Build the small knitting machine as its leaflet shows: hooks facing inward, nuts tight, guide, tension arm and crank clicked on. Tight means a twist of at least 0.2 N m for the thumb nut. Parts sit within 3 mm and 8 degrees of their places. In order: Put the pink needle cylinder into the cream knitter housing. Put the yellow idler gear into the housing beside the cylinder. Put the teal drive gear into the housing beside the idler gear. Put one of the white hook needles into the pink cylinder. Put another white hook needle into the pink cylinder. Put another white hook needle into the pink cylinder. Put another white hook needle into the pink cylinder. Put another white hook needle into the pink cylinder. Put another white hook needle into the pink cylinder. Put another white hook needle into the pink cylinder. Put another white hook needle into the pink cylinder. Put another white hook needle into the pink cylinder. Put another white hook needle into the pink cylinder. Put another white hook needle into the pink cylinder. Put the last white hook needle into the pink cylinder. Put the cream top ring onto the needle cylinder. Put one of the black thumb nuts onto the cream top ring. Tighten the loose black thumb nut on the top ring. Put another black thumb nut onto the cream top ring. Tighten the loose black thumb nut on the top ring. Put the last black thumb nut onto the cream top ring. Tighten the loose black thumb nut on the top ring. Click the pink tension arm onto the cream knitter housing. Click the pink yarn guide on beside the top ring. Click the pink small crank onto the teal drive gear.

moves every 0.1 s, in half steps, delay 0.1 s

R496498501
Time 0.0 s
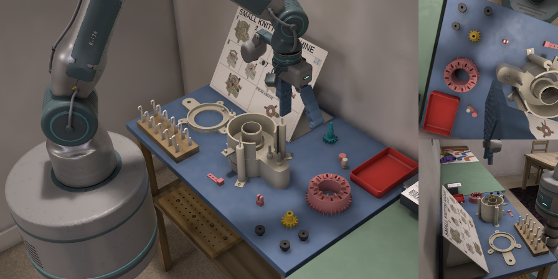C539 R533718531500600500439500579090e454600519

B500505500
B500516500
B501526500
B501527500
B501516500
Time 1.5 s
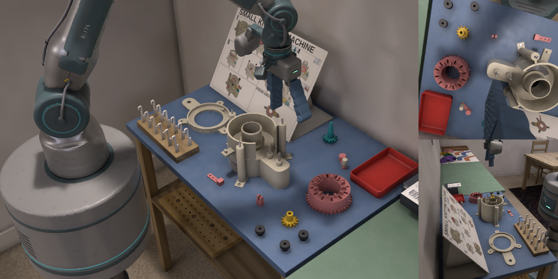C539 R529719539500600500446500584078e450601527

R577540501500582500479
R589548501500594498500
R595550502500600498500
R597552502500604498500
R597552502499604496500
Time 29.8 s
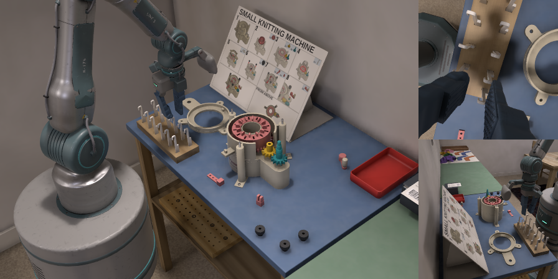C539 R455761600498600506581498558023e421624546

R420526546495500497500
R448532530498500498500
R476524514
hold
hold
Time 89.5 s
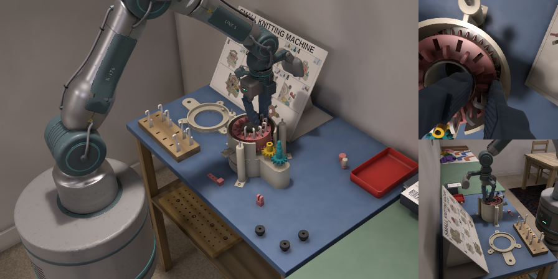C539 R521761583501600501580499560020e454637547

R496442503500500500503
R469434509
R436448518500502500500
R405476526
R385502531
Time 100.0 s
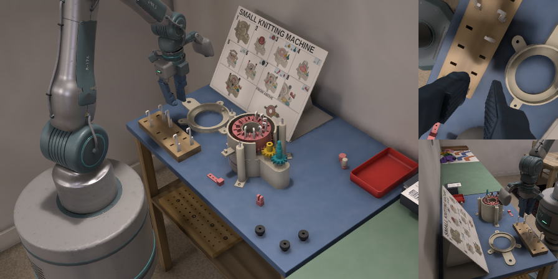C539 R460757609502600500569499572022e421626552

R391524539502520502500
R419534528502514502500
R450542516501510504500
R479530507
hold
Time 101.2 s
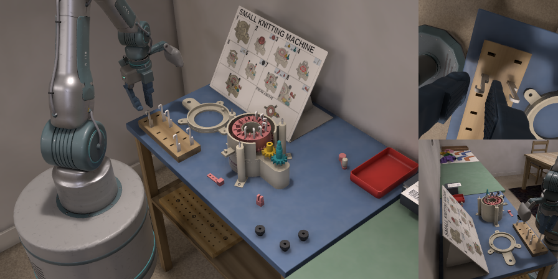C539 R433768620501600501581499559022e415629562

hold
hold
R500522498502498500500
R499544496
R499546496500498500500
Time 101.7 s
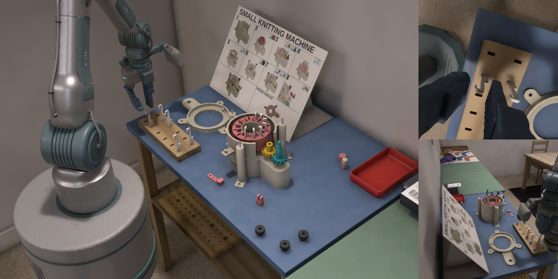C539 R433770619501600501581499559022e415630563

R497528494
R497512494
hold
hold
R500498498500500500477
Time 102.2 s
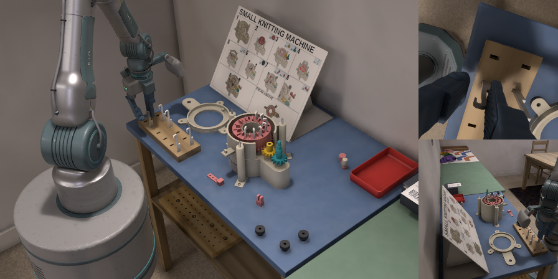C539 R432777619501600501580499560022e417633568

hold
hold
hold
hold
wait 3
R500468498
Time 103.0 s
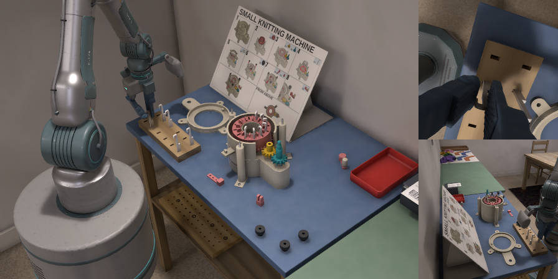C539 R432777619501600501580499560011e417633568

R503436495502498500500
R521406489502492500500
R540396482500484500500
R565400472498476500500
R582416465498470498500
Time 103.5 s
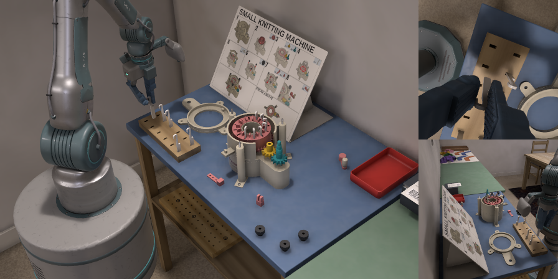C539 R437760617501600502576498564011e414626554

R601438459500462498500
R613456455500458498500
R618466450498456498500
R620466450498456498500
R620468450500454498500
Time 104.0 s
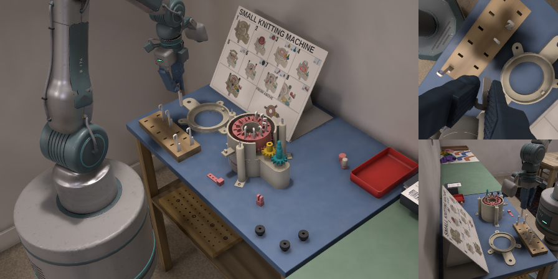C539 R463745606500600502550498587011e419623543

R620468452500454498500
R620470452497454496500
R618476450497456496500
R616492450500456498500
R609512455500460498500
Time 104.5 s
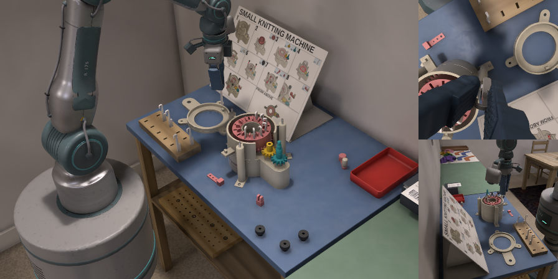C539 R494737594500600502511498599011e429625541

R574534469498472498500
R534546485498486498500
R507534495
hold
hold
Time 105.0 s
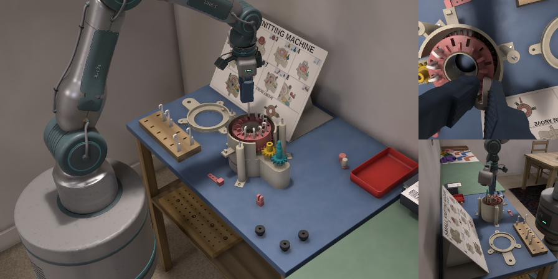C539 R510745587500600501490499599011e441630543

hold
R500498500
hold
R498502500500498500500
R498508498500496500500
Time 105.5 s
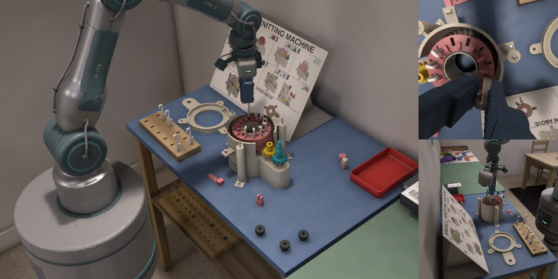C539 R510745587500600501490499599011e441630543

R498514498500496500500
R500514500
R500510500
hold
hold
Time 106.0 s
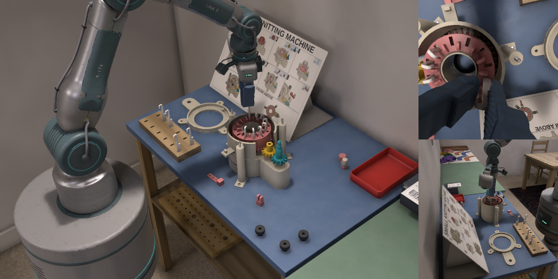C539 R510748587500600501487499599011e442631544

hold
hold
hold
R496498501
hold
hold
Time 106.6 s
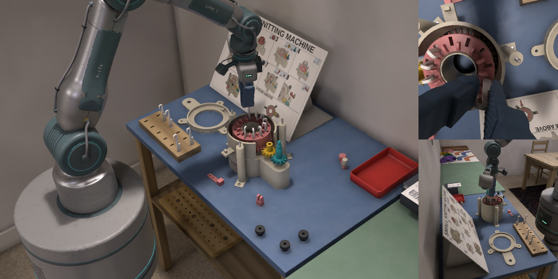C539 R510748587500600501487499599011e442631544

hold
R498514498
R498532498
R498544500
R498542500
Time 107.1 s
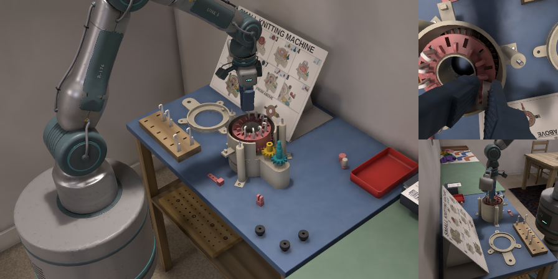C539 R510753587500600501487499599011e444632545

R498536500
R498528500
R498516500
R498506500500498500510
R498500500502498500508
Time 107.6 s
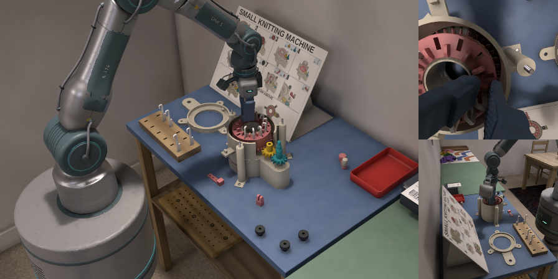C539 R510761587500600501487499599011e448634548

hold
hold
hold
hold
R496472501
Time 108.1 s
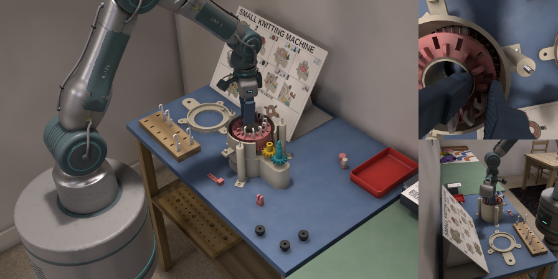C539 R510761587500600502486498599019e448634548

R495446505500502500500
R479432511500510498500
R460440518500520500503
R430472533500534500500
R408506544500544500500
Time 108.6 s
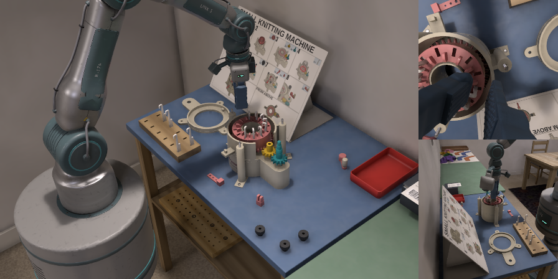C539 R504749590501600502497498600021e440630545

R396524550498550502500
R394526550500552502500
R396526550502552500500
R394526548502552500500
R394524548502552502500
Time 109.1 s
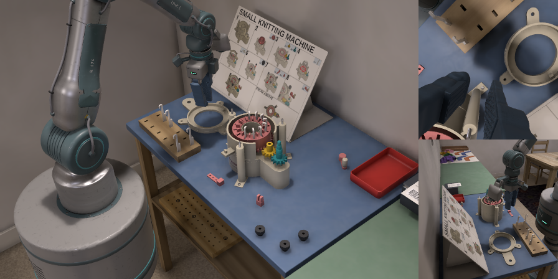C539 R478755604502600501542499591022e430627549

R396526548502550502500
R400528547502550502500
R406530544500546502500
R430538531500534502500
R460542518502520502500
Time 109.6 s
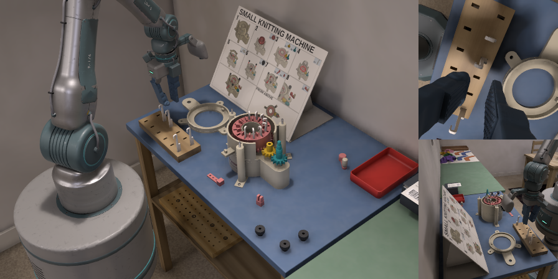C539 R454762616502600501575498566022e422628557

R485528506
R496508501502502502500
hold
hold
hold
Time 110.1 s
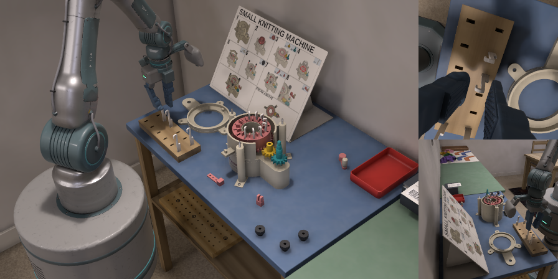C539 R448768619501600501581498559022e422630562

hold
hold
R501498496
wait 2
R500498498
hold
R500510498
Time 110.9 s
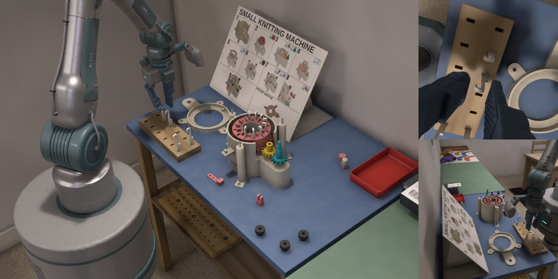C539 R449768618501600501581498559022e422631562

R500532498
R499544496500498500500
R497538496
R497520494
R497506494
